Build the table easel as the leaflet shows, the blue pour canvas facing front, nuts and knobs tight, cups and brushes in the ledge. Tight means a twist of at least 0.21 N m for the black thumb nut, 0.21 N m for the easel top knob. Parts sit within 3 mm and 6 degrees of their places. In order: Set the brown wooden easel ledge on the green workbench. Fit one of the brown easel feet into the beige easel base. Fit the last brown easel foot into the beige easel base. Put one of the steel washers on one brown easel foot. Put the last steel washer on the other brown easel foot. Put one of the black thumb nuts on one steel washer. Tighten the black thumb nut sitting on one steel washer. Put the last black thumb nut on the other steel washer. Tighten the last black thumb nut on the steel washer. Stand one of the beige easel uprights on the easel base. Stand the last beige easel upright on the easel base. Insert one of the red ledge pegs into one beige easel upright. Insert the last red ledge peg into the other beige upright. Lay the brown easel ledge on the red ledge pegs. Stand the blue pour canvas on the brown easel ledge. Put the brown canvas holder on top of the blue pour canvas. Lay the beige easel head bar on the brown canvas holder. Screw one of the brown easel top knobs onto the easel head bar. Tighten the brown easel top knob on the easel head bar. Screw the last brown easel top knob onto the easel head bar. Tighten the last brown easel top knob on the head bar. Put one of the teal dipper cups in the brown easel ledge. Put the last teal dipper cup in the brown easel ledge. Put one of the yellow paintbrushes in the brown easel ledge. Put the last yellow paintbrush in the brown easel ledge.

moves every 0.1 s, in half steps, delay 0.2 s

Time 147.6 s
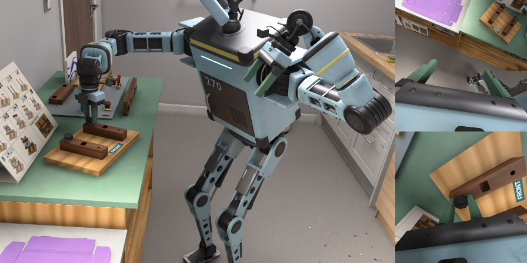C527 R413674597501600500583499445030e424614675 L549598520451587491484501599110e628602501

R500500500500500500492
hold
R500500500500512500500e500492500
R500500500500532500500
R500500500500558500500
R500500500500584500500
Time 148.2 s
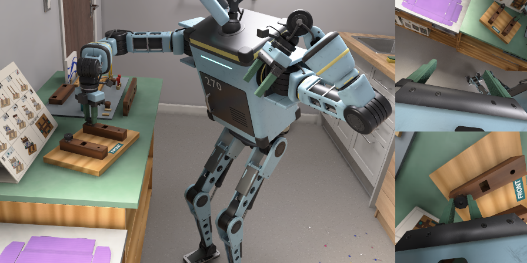C527 R413674597501600500581499442029e424613675 L549598520451587491484501599110e628602501

R500500500500600500500
R500500500500606500500
R500500500500606500500
R500500500500606500500e500500502
R500500500500606500500
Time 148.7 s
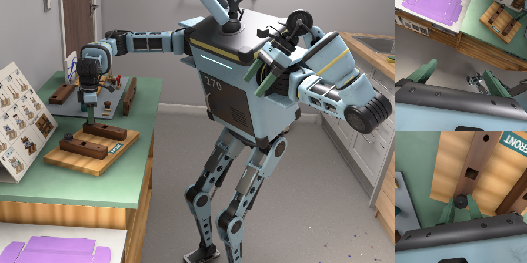C527 R413674597501600500518499402029e424614675 L549598520451587491484501599110e628602501

R500500500500606500500
R500500500500606500500
R500500500500606500500
R500500500500606500500e500498500
R500500500500606500500
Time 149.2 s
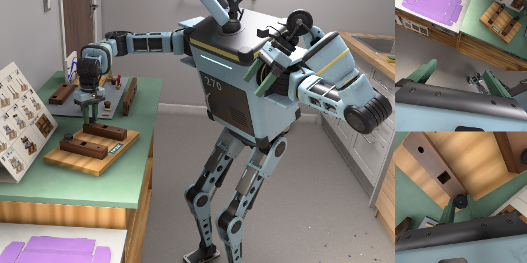C527 R413674597500600500428500430029e424615675 L549598520451587491484501599110e628602501

R500500500500606500500
R500500500500606500500
R500500500500606500500
R500500500500606500500
R500500500500606500500
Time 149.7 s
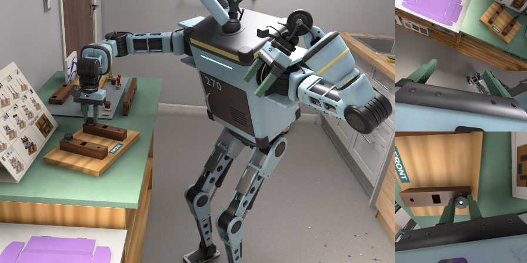C527 R413674597500600500402501520029e424616675 L549598520451587491484501599110e628602501

R500500500500606500500e500500500
R500500500500608500500
R500500500500606500500
R500500500500606500500
R500500500500606500500
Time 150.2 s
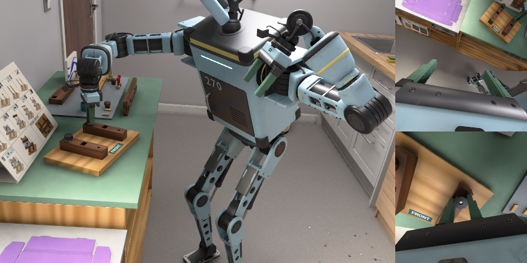C527 R413674597501600500463500593029e424617675 L549598520451587491484501599110e628602501

R500500500500606500500
R500500500500606500500e500500500
R500500500500606500500
R500500500500606500500
R500500500500594500500
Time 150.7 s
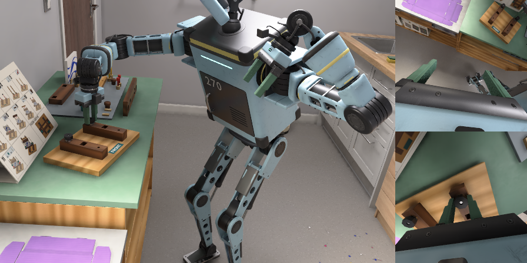C527 R413674597501600500557500582029e424619675 L549598520451587491484501599110e628602501

R500500500500574500500
R500500500500546500500
R500500500500520500500
hold
hold
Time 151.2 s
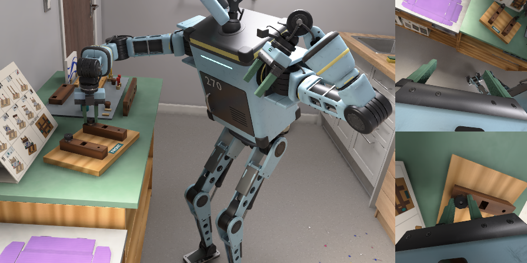C527 R413674597501600500598499522029e425620675 L549598520451587491484501599110e628602501

R500500500500500500513
hold
hold
hold
R500500500500496500500
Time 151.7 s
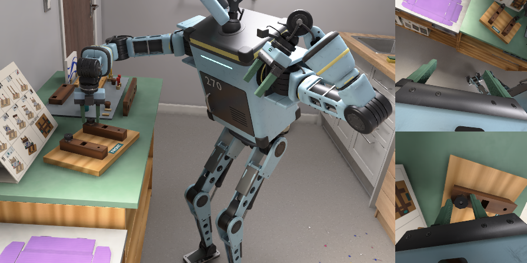C527 R413674597501600500598499520042e425620675 L549598520451587491484501599110e628602501

R500500500500478500500
R500500500500456500500
R500500500500428500500e498490500
R500500500500406502500
R500500500500396502500
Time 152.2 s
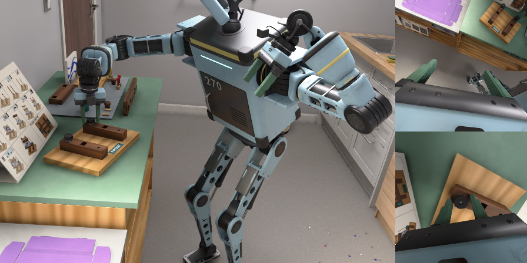C527 R413674597501600500591499542042e425620675 L549598520451587491484501599110e628602501

R500500500500394500500
R500500500500394500500
R500500500500394500500
R500500500500394500500
R500500500502394500500e498488498
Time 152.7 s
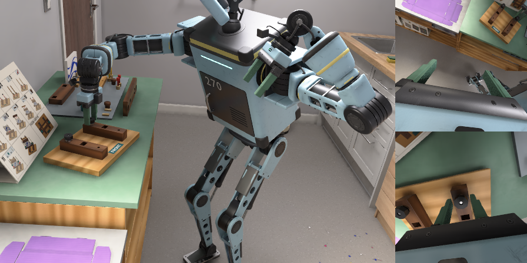C527 R413674597500600499518501598042e424619675 L549598520451587491484501599110e628602501

R500500500502394500500
R500498498500394500500
R500500500500394500500
R500500500500396500500
R500500500500396500500
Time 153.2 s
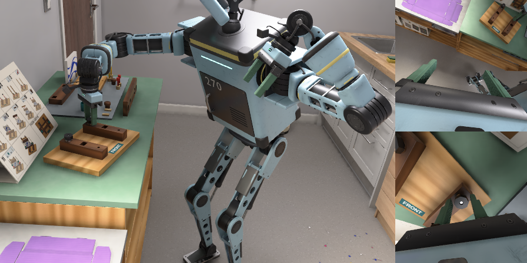C527 R413674597500600500428500569042e424617675 L549598520451587491484501599110e628602501

R500500500500394500500
R500500500500394500500e500490504
R500500500500394500500
R500500500500394500500
R500502500500396500500
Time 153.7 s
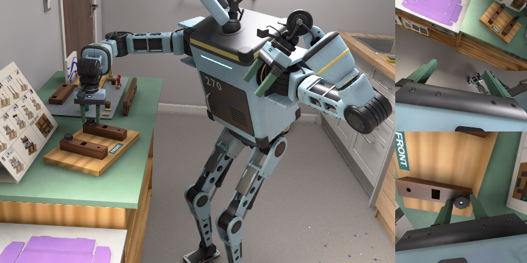C527 R413674597500600499402500479042e424616675 L549598520451587491484501599110e628602501

R498500500500416500500
R500500500500440500500
R500500500500468500500
hold
hold
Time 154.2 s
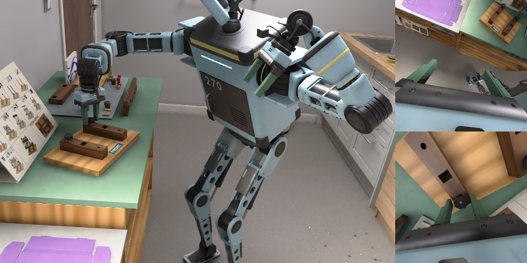C527 R413674597500600499443499418042e424615675 L549598520451587491484501599110e628602501

R500500500500500500492
hold
R500500500500500500492
hold
R500500500500500500492
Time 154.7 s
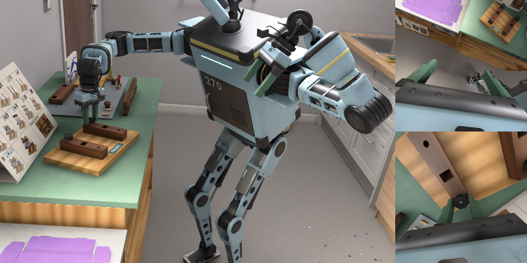C527 R413674597500600499445499417030e424615675 L549598520451587491484501599110e628602501

hold
R500500500500504500492
R500500500500520500500
R500500500500542500500
R500500500500568500500e498494496
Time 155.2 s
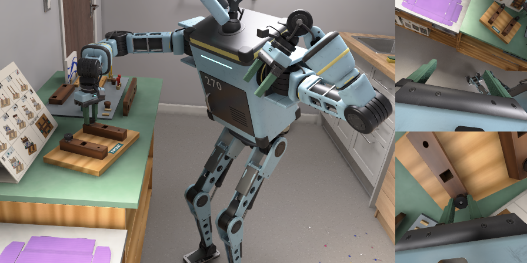C527 R413674597500600499442499418029e424615675 L549598520451587491484501599110e628602501

R500500500500588500500
R500500500500598500500
R500500500500600500500
R500500500500598500500
R500500500500598500500
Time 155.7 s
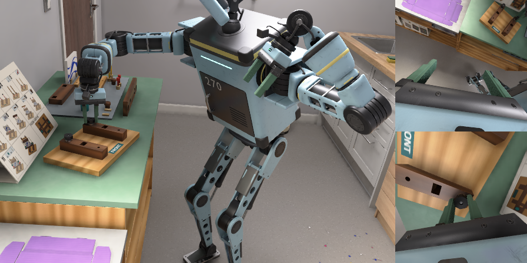C527 R413674597500600500403500477029e424615675 L549598520451587491484501599110e627602501

R500500500498600500500
R500500500498600500500
R500500500498598500500
R500500500500598500500e500498500
R500500500500600500500
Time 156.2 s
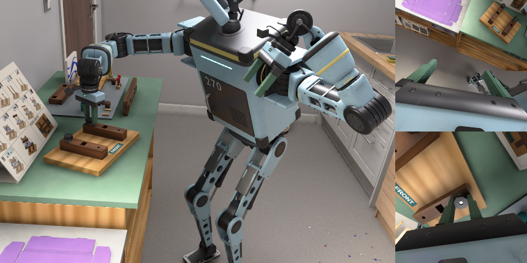C527 R413675597500600500422500563029e424617675 L549598520451587491484501599110e628602501

R500500500498600500500
R500500500498598500500
R500500500498598500500
R500500500498600500500
R500500500498596500500
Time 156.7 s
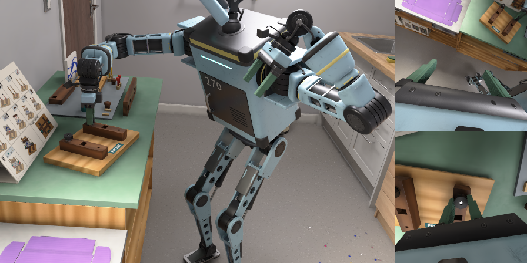C527 R413675597500600500502500600029e424618675 L549598520451587491484501599110e628602501

R500500500500582500500e500498500
R498500500500562500500
R500500500500534500500
R500500500500514500500
hold
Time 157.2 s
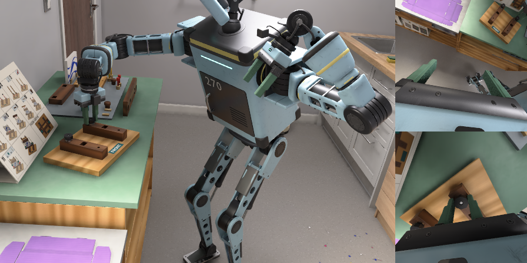C527 R412675597500600500565500576031e424619675 L549598520451587491484501599110e628602501

hold
R500500500500502500511
hold
hold
hold
hold
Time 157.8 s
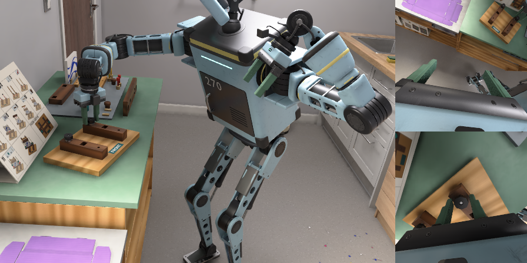C527 R413675597500600500567500574042e424619675 L549598520451587491484501599110e628602501

hold
R500488500
R500474502
R498464510500494498500
R499464524502488498497
R495476546506478498500
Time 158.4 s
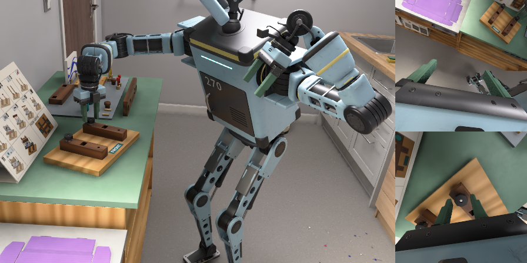C527 R413671598500600500567500574042e424618675 L549598520451587491484501599110e628602501

R491488564508468498500
R489492570508464498500
R492492572510464498497
R492492572510464498500
R492492572510464496500
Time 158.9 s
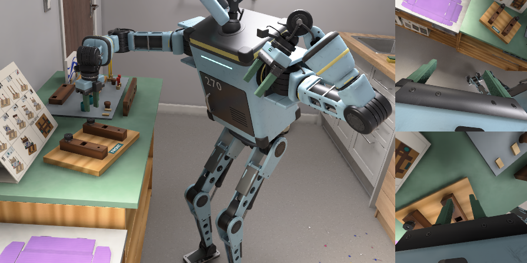C527 R410666612501600505546495588036e425615684 L549598520451587491484501599110e628602501

R490492572510464496500
R490492572510464496500
R490494572508464496500
R492492572508464494500
R492492572510464492500
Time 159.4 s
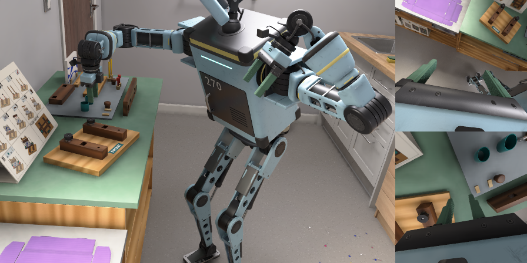C527 R407664631500599514514486598036e428612697 L549598520451587491484501599110e628602501

R489492570510466492500
R490494572510466492500
R490496572508464492500
R490498572508464492500
R490500572510464494500
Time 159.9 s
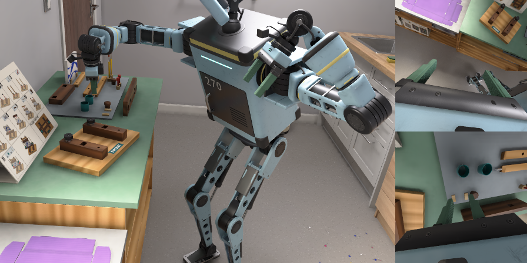C527 R404662651501597522480478596036e433610710 L549598520451587491484501599110e628602501

R491502570510464492500
R491504570510466490500
R489508570508466488500
R489512570508466488500
R489514570510466488500
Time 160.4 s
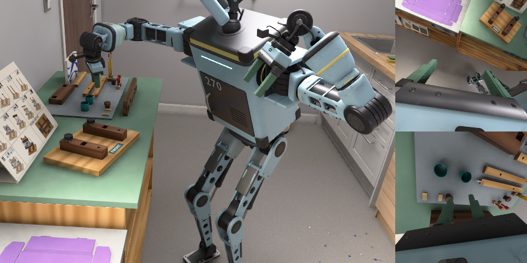C527 R401662670500595530448474582036e439609720 L549598520451587491484501599110e628602501

R489514570510466488500
R489514570510466488500
R491516570510466488500
R491516570508466486500
R489516570508466486500
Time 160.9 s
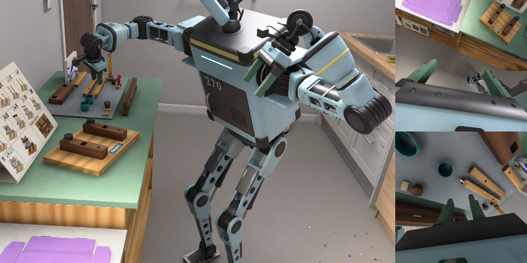C527 R398666689500592538423475559036e446608728 L549598520451587491484501599110e628602501

R489516570508468484500
R491516570510468484500
R491514570510468484500
R489514570510468484500
R491516570508468482500e516502514 Le500498500
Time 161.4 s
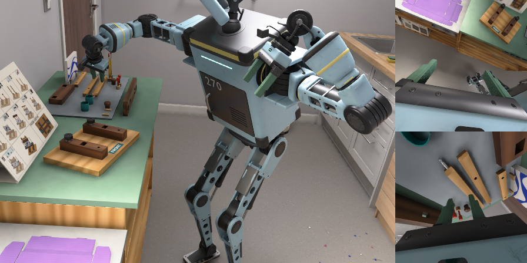C527 R395671708500589546406484530036e451606733 L549598520451587491484501599110e628602501

R491516568508468484500
R491520560508472486500
R493524552508476488500
R495528528504486492500
R498526510
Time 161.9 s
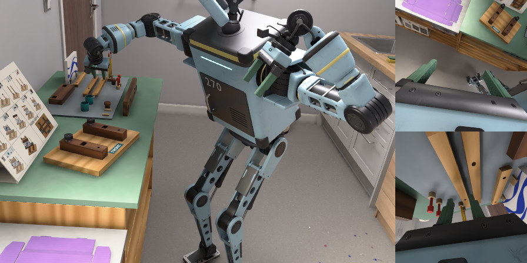C527 R392676726499585552400498502036e455606737 L549598520451587491484501599110e628602501

R500518500
hold
hold
hold
R500508500
R500516500500498502500
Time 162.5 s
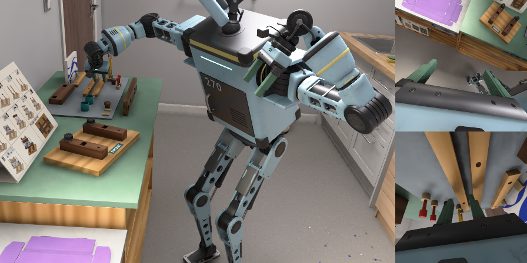C527 R391680728499585553400500498036e455606736 L549598520451587491484501599110e628602501

R500524500
R500528500
R500528500
R500522500
hold
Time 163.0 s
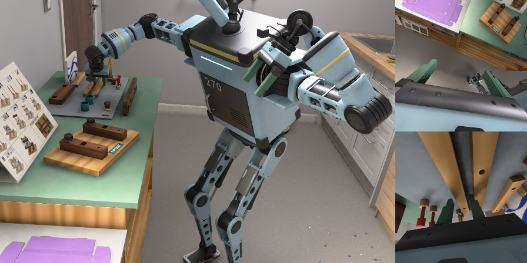C527 R391686728498585553400499498036e454607736 L549598520451587491484501599110e628602501

hold
R502500500500500500464
hold
hold
hold
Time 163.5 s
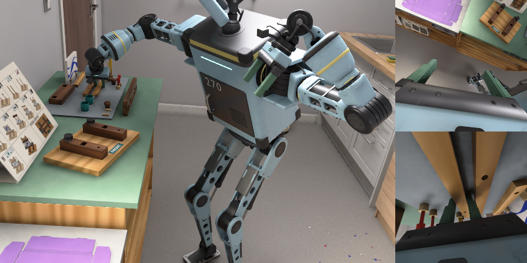C527 R392688728498585553400499497024e453607735 L549598520451587491484501599110e628602501

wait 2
R500488500
R500474500
R500452500
R500438500
R500428500
R500426498
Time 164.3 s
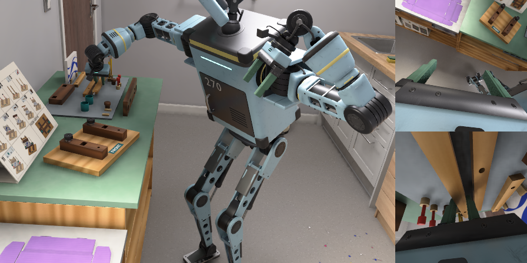C527 R392682728498585553400499497023e455606736 L549598520451587491484501599110e628602501

R500426500e512498510
R500426500e512502510
R500426500 Le502498500
R500428500500502498500
R500428500
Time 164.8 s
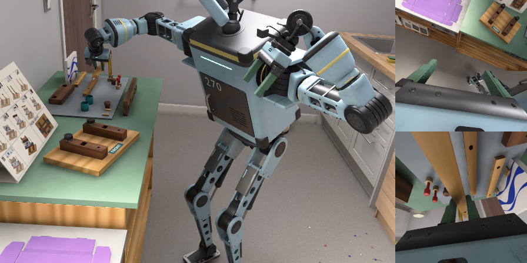C527 R391662728497585553400499497023e459604739 L549598520451587491484501599110e628601501

R500426500500500500500
R500428500
R500430500
R500444500e498482496
R498462500e498472496
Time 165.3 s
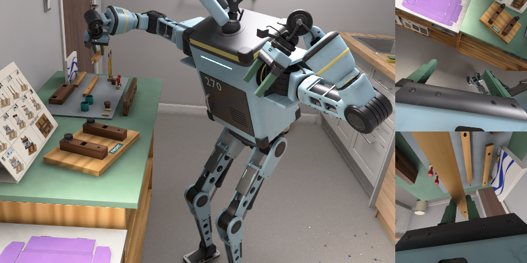C527 R391643728498585553400499497023e459603739 L549598520451587491484501599110e628601501

R498482500e500480498
R500494500
hold
hold
hold
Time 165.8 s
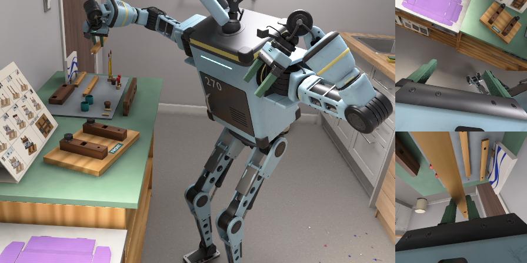C527 R391634728498585553400499498023e458599739 L549598520451587491484501599110e628601501

R496502492498502502500
R489510472494504504500
R479520446490510506500
R470526419486516510500
R466528397482520514500
R466526383478522518500
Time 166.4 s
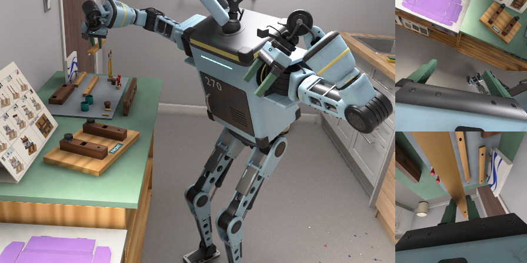C527 R389636722498587549400497502023e455601737 L549598520451587491484501599110e628601501

R469522377478522520500
R473514379480522520500e455514455
R480510386482522518500e461506455
R486504402484520516500
R492504422488514512500
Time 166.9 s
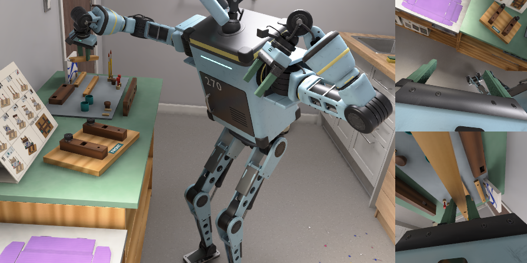C527 R382643691492594534404484524023e442607724 L549598520451587491484501599110e628601501

R495500448492510510500
R497500472
hold
hold
hold
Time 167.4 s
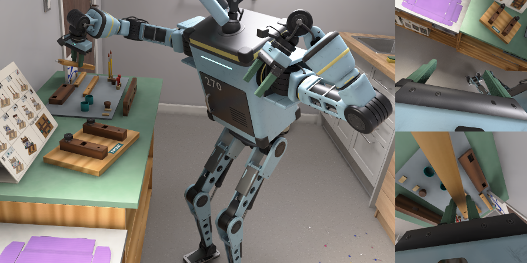C527 R380643673486596526410477537023e437609717 L549598520451587491484501599110e628601501

R500498498
R500498486498504502500
R497494460494508504500e488498480
R497490432490512508500e479494466
R498482406486516512500e473488455 Le500502500
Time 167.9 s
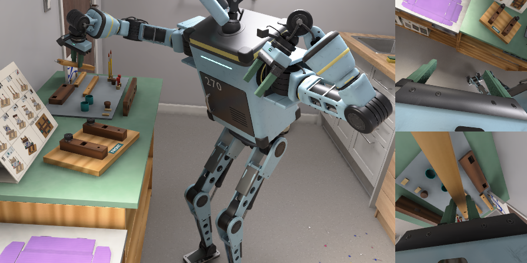C527 R380643671486596525411476539023e436609716 L549598520451587491484501599110e628601501

R502476386484520514500e469486443
R507466376484522514500e469478435
R513458374484522516500e473470433
R518454382484522516500e479464436
R520454396484522516500e483464438
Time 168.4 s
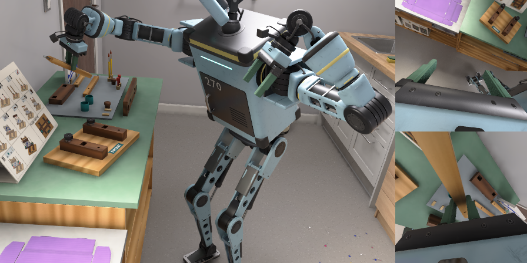C527 R381637643478596516422473557023e429605703 L549598520451587491484501599110e628602501

R518462418486520512500e489466450
R515468438490514510500e493470460
R509480464494508506500
R506492484
hold
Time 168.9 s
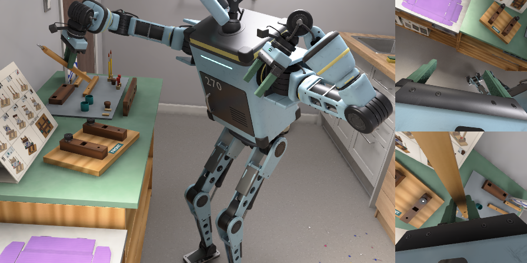C527 R386626620469595510436472572023e426596687 L549598520451587491484501599110e628601501

hold
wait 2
R500500498
R502502492498502502500
R504504482496506502500
R507504472494510504500e498494484
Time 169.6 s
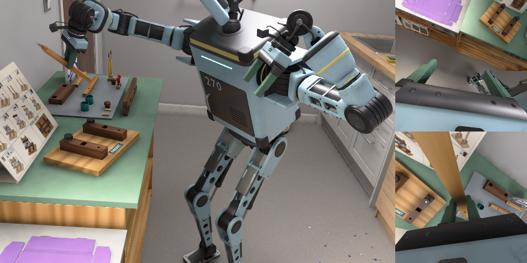C527 R387626619469595509437472573023e425596686 L549598520451587491484501599110e628601501

R509506460492512506500e498490478
R513508452490514508500e497488474
R515512444490518510500e497488466
R519512440488520512500e497490462
R521510436486522514500e497492458
